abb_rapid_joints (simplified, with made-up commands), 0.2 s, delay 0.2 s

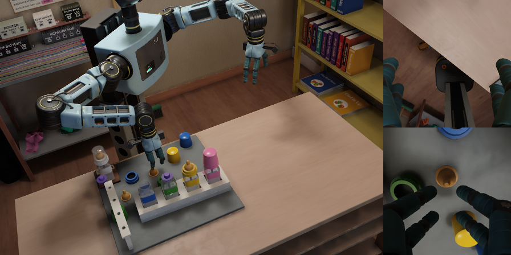R joints 55 103 -68 141 -95 76 80, 293 -342 79, 0 0 -100, -76 64 0, 22, tips 19 -20 131, 19 19 131, -19 19 131, -19 -19 131. L joints 105 21 -89 70 -78 100 -39, 539 91 254, 0 0 -100, 0 -100 0, 112, tips 19 66 131, 19 -66 131, -19 -66 131, -19 66 131. Torso joints 677. Base. Camera 1000 -1157 1107, -41 64 -64, 88 45 -11
T_ROB_R: MoveAbsJ [54.8,102.8,-68.0,140.7,-94.9,76.3,80.1], v10, fine, tool0;
T_ROB_R: g_MoveTo 22.2;
T_ROB_R: Set_thumb [18.6,-19.5,131.2];
T_ROB_R: Set_index [18.6,18.8,131.0];
T_ROB_R: Set_middle [-18.6,19.2,130.6];
T_ROB_R: Set_ring [-18.6,-18.7,130.9];
T_ROB_L: MoveAbsJ [105.2,20.6,-89.4,70.3,-78.5,100.3,-39.1], v10, fine, tool0;
T_ROB_L: g_MoveTo 111.7;
T_ROB_L: Set_thumb [18.6,66.1,131.0];
T_ROB_L: Set_index [18.6,-66.1,131.0];
T_ROB_L: Set_middle [-18.6,-66.1,131.0];
T_ROB_L: Set_ring [-18.6,66.1,131.0];
Set_torso [676.6];
Set_base [0.0,0.0,0.0];

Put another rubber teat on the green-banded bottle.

T_ROB_R: MoveAbsJ [51.5,100.8,-71.0,139.2,-100.0,72.4,81.2], v100, fine, tool0;
T_ROB_R: g_MoveTo 12.0;
T_ROB_R: Set_thumb [18.6,-14.6,131.2];
T_ROB_R: Set_index [18.6,13.8,131.0];
T_ROB_R: Set_middle [-18.6,15.2,130.6];
T_ROB_R: Set_ring [-18.6,-14.7,130.9];
Set_base [0.1,0.2,0.0];
